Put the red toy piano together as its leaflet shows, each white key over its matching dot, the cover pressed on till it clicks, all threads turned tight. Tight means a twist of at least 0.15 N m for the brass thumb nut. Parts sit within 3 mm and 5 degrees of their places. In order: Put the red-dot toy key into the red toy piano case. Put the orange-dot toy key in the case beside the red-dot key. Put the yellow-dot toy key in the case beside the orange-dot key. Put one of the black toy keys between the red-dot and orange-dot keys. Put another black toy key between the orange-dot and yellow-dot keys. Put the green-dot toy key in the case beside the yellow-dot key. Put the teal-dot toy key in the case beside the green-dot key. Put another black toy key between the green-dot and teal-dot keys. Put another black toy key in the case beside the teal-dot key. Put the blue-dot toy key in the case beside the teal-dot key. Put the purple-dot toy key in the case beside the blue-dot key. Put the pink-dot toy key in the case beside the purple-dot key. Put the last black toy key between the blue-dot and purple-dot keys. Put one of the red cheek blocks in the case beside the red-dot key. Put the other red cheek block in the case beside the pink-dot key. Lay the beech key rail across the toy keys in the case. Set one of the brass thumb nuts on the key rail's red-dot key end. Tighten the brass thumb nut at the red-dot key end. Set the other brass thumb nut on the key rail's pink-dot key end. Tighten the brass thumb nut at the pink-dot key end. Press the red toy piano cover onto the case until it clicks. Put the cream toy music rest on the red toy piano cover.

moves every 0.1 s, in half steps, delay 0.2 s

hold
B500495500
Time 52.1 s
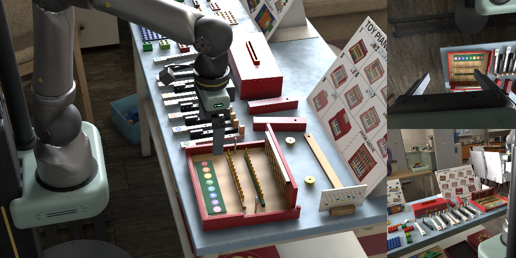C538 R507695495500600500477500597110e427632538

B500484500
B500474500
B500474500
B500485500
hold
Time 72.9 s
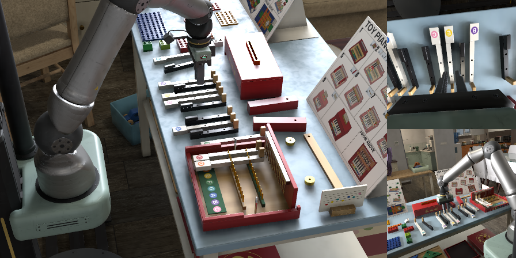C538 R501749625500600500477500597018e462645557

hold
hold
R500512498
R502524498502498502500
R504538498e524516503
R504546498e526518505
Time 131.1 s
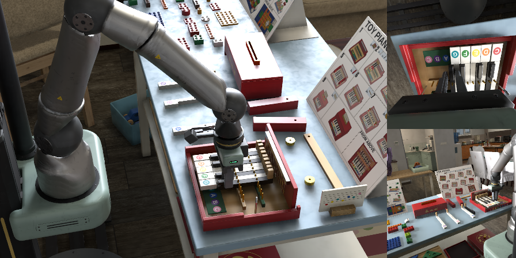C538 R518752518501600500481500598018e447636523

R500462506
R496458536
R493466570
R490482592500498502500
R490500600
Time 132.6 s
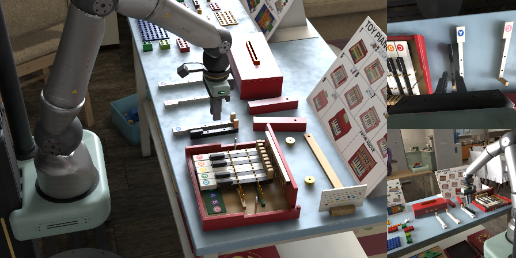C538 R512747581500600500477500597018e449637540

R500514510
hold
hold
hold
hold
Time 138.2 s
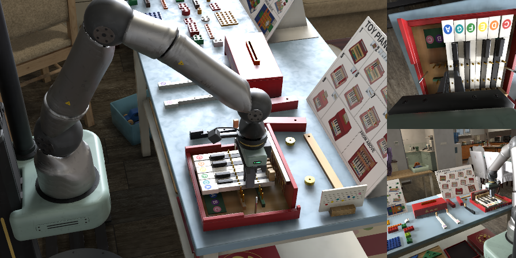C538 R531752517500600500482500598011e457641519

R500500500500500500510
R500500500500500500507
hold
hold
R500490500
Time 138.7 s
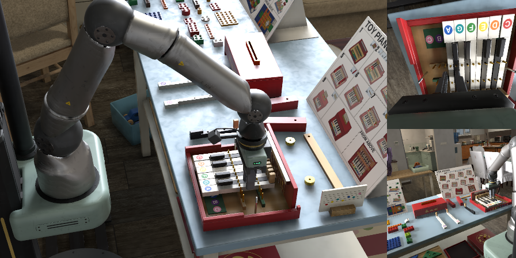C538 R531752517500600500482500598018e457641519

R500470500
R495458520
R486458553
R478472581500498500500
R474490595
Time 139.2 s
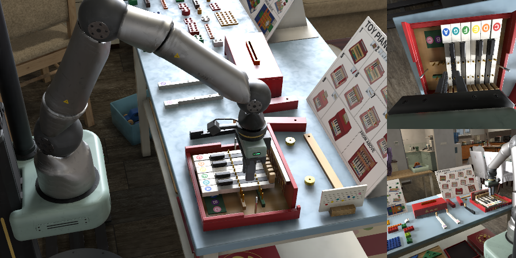C538 R530744523500600500482500598018e452638523

R474500601
R474502601502498500500
R474504599
R474504601
R474502603500498500500
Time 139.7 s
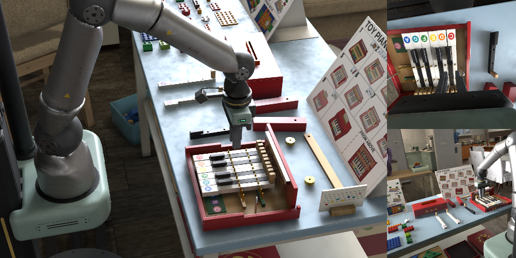C538 R522743550500600500481500598018e448636532

R472502601
R472504601
R474504599500498500500
R474504601e519508523
R474504601
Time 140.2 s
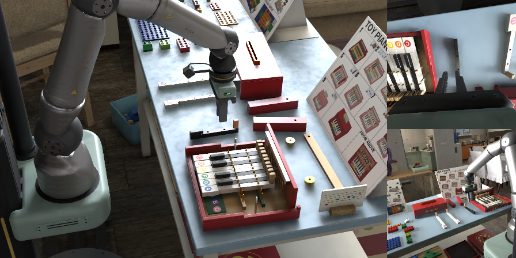C538 R515744578501600499480501598018e449636539

R474502601502498500500
R472502601
R474502601
R474504601500498500500
R474504601
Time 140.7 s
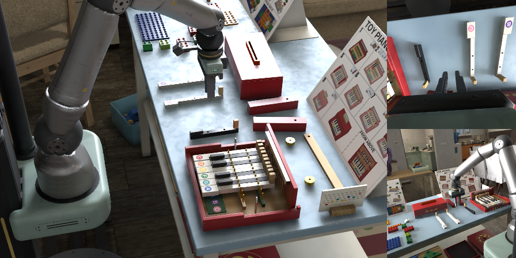C538 R507745607500600500478500598018e455640549

R474504601
R474506597502498500500
R476510591
R481516571
R488520542
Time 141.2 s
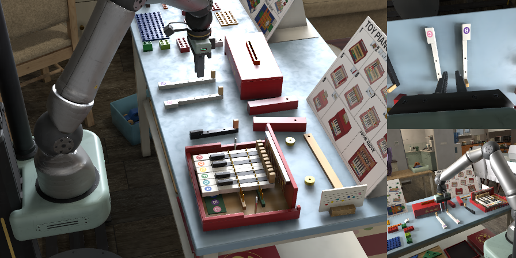C538 R500746634500600500477500597018e461647563

R495516518
R500508506
hold
hold
hold
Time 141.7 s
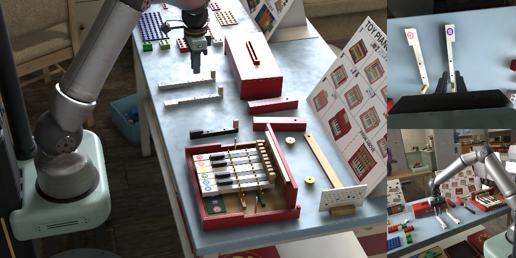C538 R498750640500600500477500597018e463649567

hold
R500510500
R500524500500498500500
R500538500e520514507
R498544500
R498536500
R498522500
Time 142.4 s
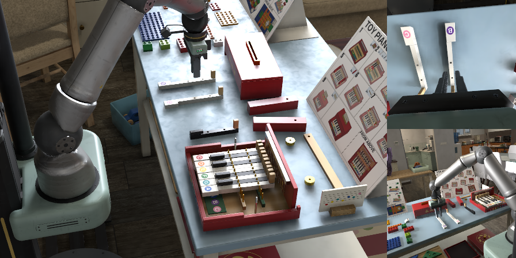C538 R498754640500600500476500597018e465651568

R500510500
hold
hold
R502500500500500502482
hold
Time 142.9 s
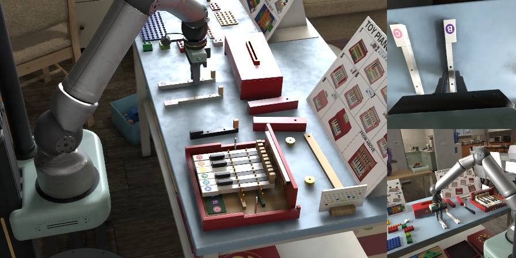C538 R498760640500600500476500597018e467653570

R500500500500500500500
hold
R500498500
R500480500
R500458494
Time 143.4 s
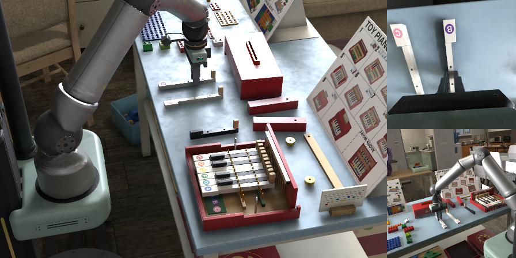C538 R498760640500600500476500597011e467653570

R507440474
R514434451
R519452427500502500500
R524478409
R526492401
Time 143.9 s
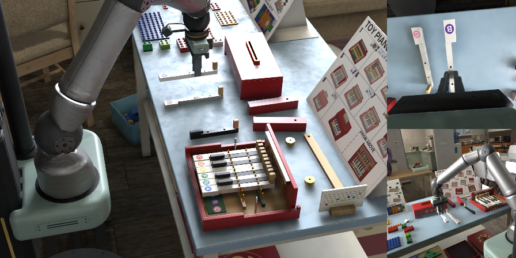C538 R500748634500600500476500597011e462647563

R526494399
R526494401498502500500
R526494401
R526492401
R526492401500502500500
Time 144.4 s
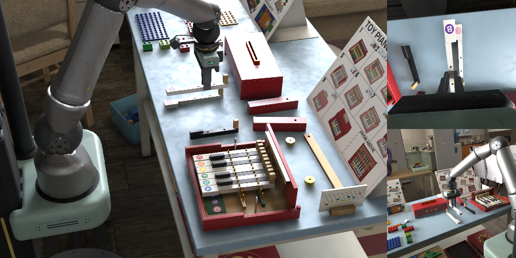C538 R507744605500600500477500597011e453639547

R526494401
R528494401
R526494401e487494467
R526494401498502500500e491496468
R526494399
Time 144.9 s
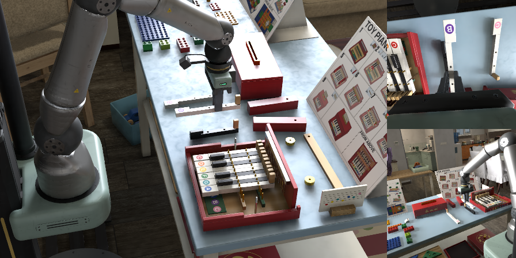C538 R515742577500600500478500598011e448636537

R526492401500502500500
R526492401
R526494401
R526494401
R528494401498502500500
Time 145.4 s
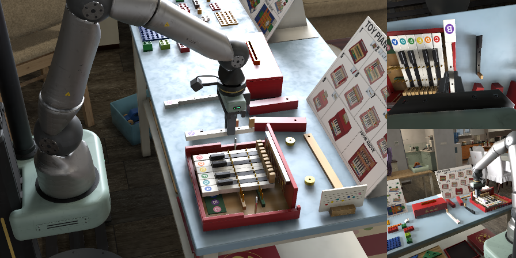C538 R522741552500600500480500598011e446635532

R526494401
R526494403500502500500
R524498405
R522506417
R514514445
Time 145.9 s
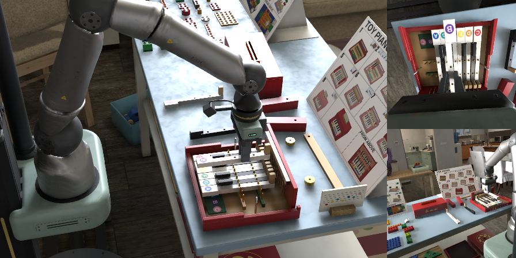C538 R530739522500600500481500598011e450638522

R509516472
R505510488
hold
hold
hold
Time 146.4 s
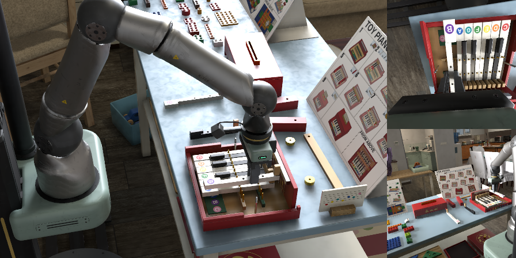C538 R533742511500600500481500598011e454640519

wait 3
R498518500500502500500
R496534500500504500500
R498534500
R500524500
R500524500
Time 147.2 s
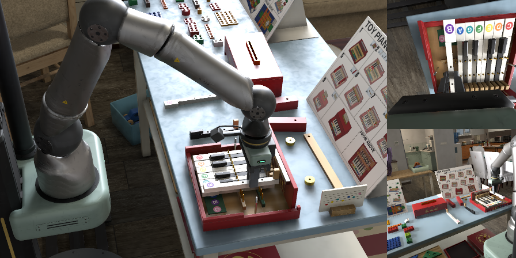C538 R532746511500600500483500598011e456641518

R500526500
R500524500
R500518500
R500508500
R500502500
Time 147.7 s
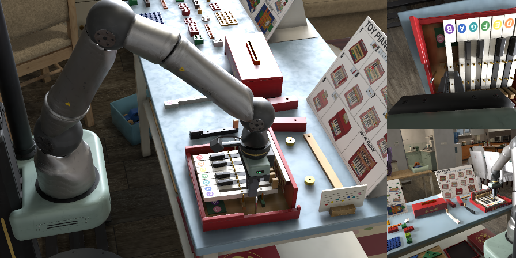C538 R532753511500600500483500598011e459642517

hold
hold
R500500500500500500510
R500500500500500500507
hold
hold
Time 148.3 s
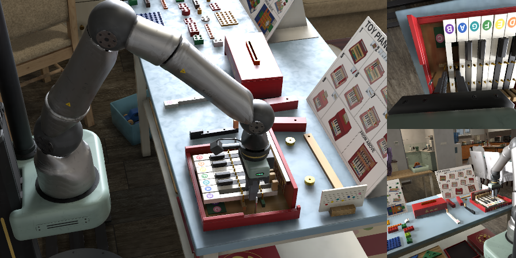C538 R532754511500600500483500598018e459642517

R500490500
R500470500
R495448514
R490434538
R483444563500498500500
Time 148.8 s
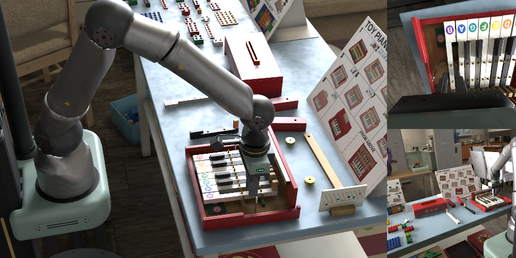C538 R532747512500600500483500599018e455640519

R476474585
R474498597500498502500e481490525
R474506599
R474506599500498500500
R474506601
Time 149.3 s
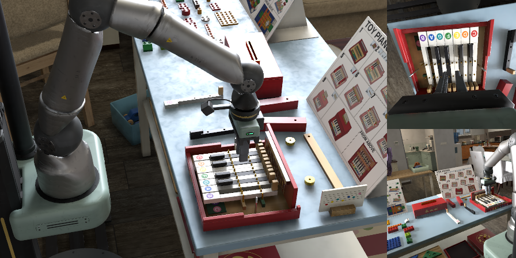C538 R526741535500600500481500598018e448636527

R474506599
R474506599500498500500
R472506601
R472506599502498500500
R474506599502498500500
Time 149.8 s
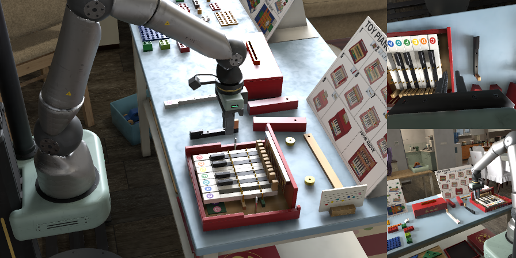C538 R519742560500600499480501598018e447635534

R474506601
R474506601500498500500
R474506599
R474506599502498500500
R474506599502498500500e529514529
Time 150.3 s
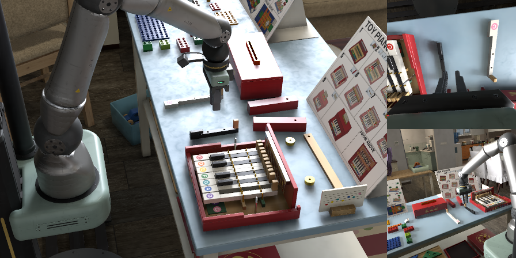C538 R511744591500600499478501598018e451637543

R474508597
R476514589500498500500
R481518571
R490522542
R495516518
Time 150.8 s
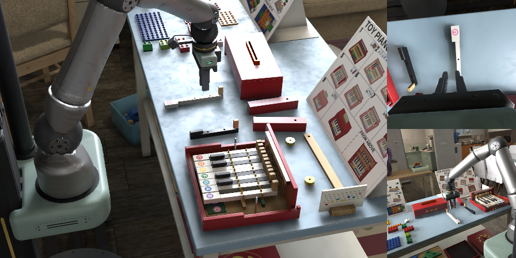C538 R504747616500600499476501597018e458642553

R498508504
hold
hold
hold
hold
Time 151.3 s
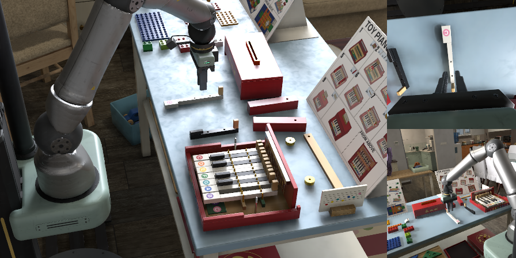C538 R503749618500600500476500597018e459643555

R502510500
R502522500
R502536500502500500500
R500542500
R500534500
R500520500
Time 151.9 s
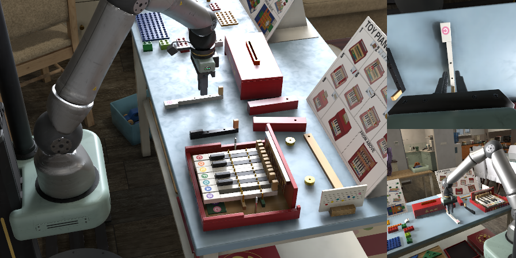C538 R504757618500600501477499597018e463645556

R500510500
hold
hold
hold
R500500500500500500482
hold
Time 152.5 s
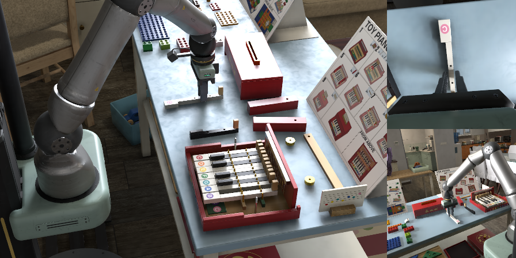C538 R503759618500600501476499597018e464646557

hold
hold
R500488500
R500466500
R503444488
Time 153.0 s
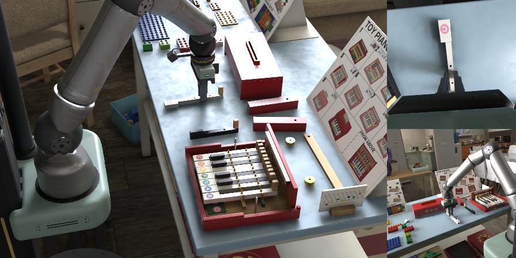C538 R503758618500600501476499597011e463646557

R509426466
R517432439
R522460415
R526482401498502502500
R528490397
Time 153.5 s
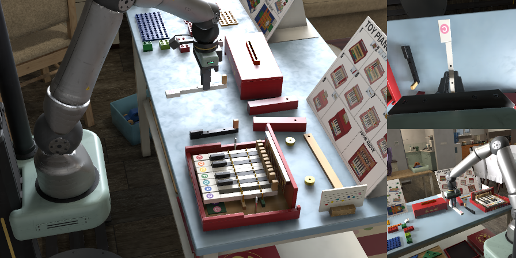C538 R506743608501600501476499597011e455640550

R528494397500502500500
R526496397
R528494397
R528494397498502500500
R526494397e491498470
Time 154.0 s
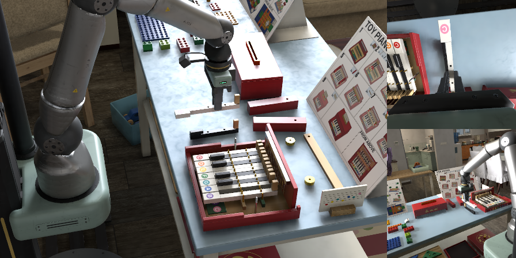C538 R515741576500600501478499597011e447635538

R526496397
R528496397500502500500
R528494399
R528494397498502500500
R528494397
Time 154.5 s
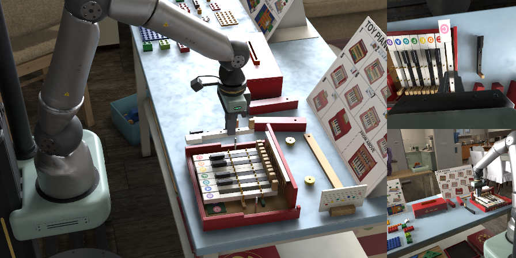C538 R522739548500600501479499598011e446635531

R526494397
R526494397500502500500
R528498399
R526502405498502498500
R519508425
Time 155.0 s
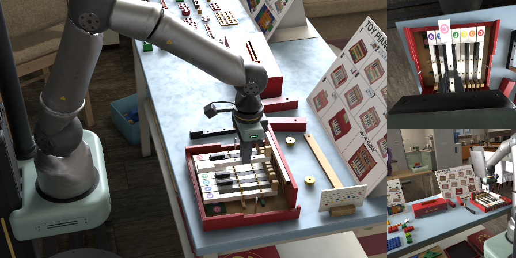C538 R530738519500600501481499598011e450638523

R512516456
R507516480
R502508494500500500500
hold
hold
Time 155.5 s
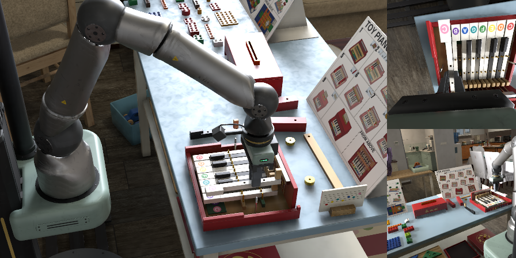C538 R533741507501600500481500598011e454640518

hold
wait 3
R500516500
R498532500500502500500
R498532500
R500522500
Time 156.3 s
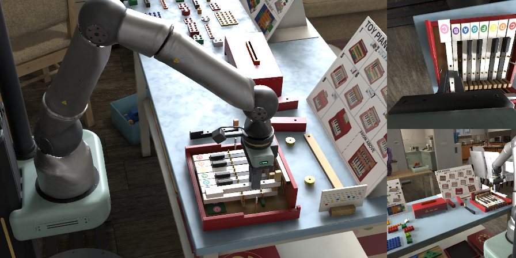C538 R533745507500600500482500598011e455641518

R502520500
R500522500e509508488
R498520500
R500514500
R502508500
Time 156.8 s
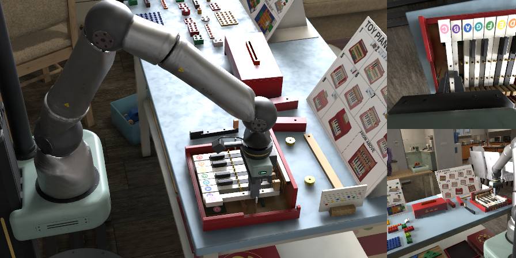C538 R533751508500600500482500598011e458642516

hold
hold
hold
R500500500500500500510
R500500500500500500507
hold
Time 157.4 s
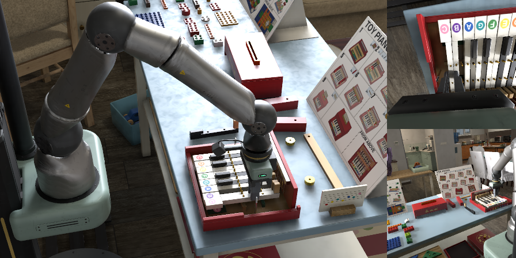C538 R533752508501600500482500598011e458643515

hold
R498490500
R498472500
R491460516
R478458545
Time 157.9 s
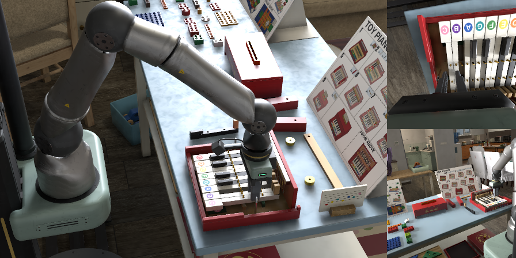C538 R533749508500600500482500598018e457642516

R465470571500498500500
R460490584
R458502588
R456504590500498502500
R454504590
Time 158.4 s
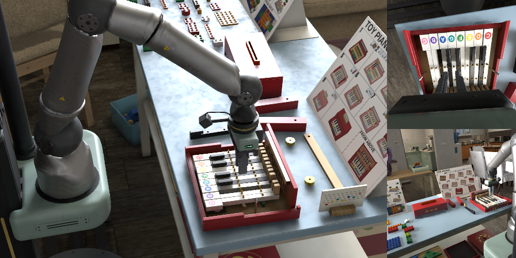C538 R524743526501600500481500598018e447636526

R454506590502498500500
R456506590
R456504590500498500500
R456504590
R456504590
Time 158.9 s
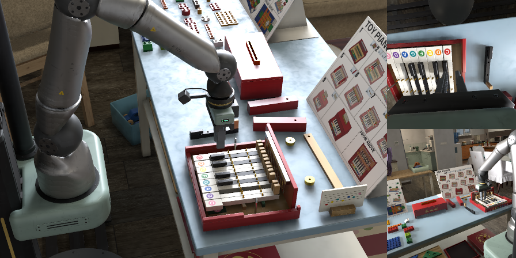C538 R511744552501600500479500598018e439633534

R458508586502498502500
R461512580
R469516561500498500500
R482520535
R493518514
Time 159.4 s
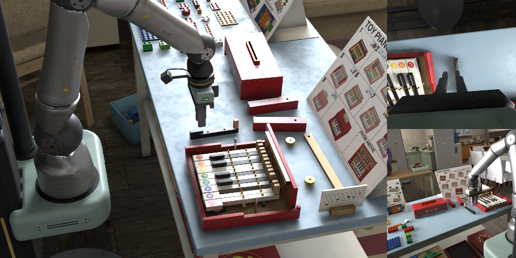C538 R500747574500600499478501598018e438633539

R498508504
hold
hold
hold
hold
R504520498502498500500
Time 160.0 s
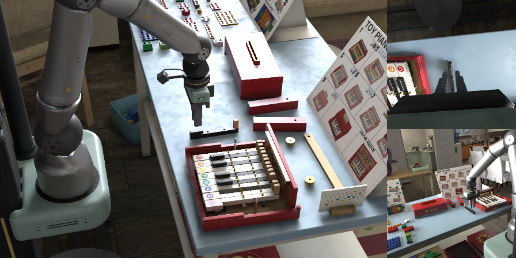C538 R499749575500600500478500598018e439633539

R506538496
R504540496
R500530498500498500500e530508493
R500518498
R502506500
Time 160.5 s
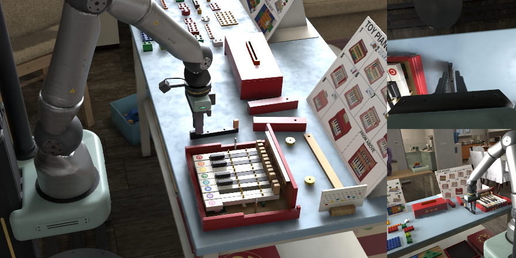C538 R500757575500600500476500597018e446635538

hold
hold
R500500500500500500482
hold
hold
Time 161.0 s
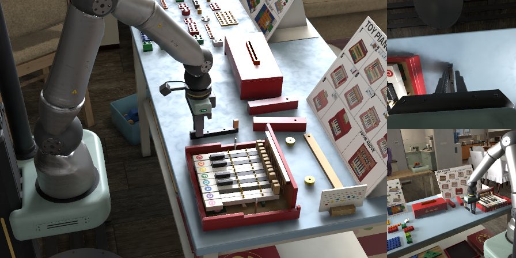C538 R500758575500600501476499597012e447636538

hold
R500496500
R500482500
R500462498
R503438488
R507424474
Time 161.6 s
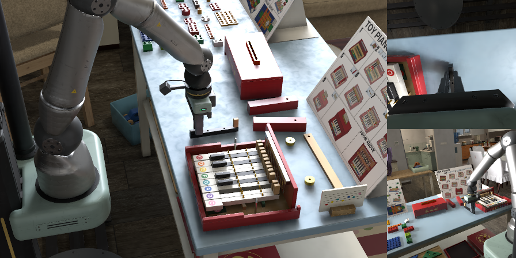C538 R500755575500600501476500597010e444634538

R514432451500502500500
R521452427
R526474413
R528488409498502500500
R528496407498504500500
